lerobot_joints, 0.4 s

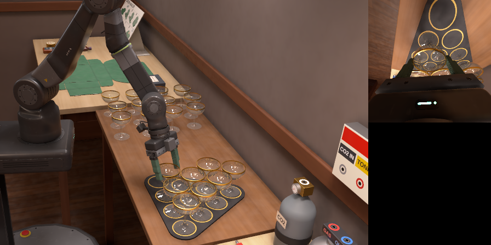R joints 23 43 102 -22 19 43, 490 -282 106, 21 -22 -95, 73 68 0, 82. Torso joints 483. Base. Camera 288 -1489 908, 18 87 -45, 98 -17 6
{"j1.pos": 23.4, "j2.pos": 43.4, "j3.pos": 102.0, "j4.pos": -21.8, "j5.pos": 19.3, "j6.pos": 42.9, "grip.pos": 74, "t1.pos": 483.4, "forward.pos": 0.0, "left.pos": 0.0, "turn_left.pos": 0.0}

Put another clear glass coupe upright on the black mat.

{"j1.pos": 23.5, "j2.pos": 43.8, "j3.pos": 102.0, "j4.pos": -22.0, "j5.pos": 19.0, "j6.pos": 43.1, "grip.pos": 87, "t1.pos": 483.5, "forward.pos": 0.1, "left.pos": 0.0, "turn_left.pos": 0.0}
